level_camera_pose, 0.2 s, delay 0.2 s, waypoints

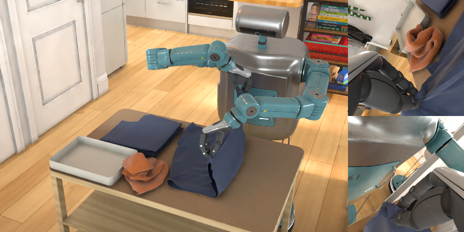R 280 787 1693, 5 99 11, 100 -5 3, 0, tips 14 36 126, 22 52 126, 3 51 127. L 125 871 1339, -15 93 -33, 97 7 -25, 0, tips 15 -37 126, 23 -51 126, 5 -50 127. Base. Camera 1829, 0 47 88, 100 0 0
R570697673505599511600495503000t500500500i500500500m500500500 L531718585485593467597507475000t500500500i500500500m500500500 B500500500

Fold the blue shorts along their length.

R566701675506599513600494504000t502519494i498490496m501492496 L529720586486594468596506474000t501480493i497512495m500507496
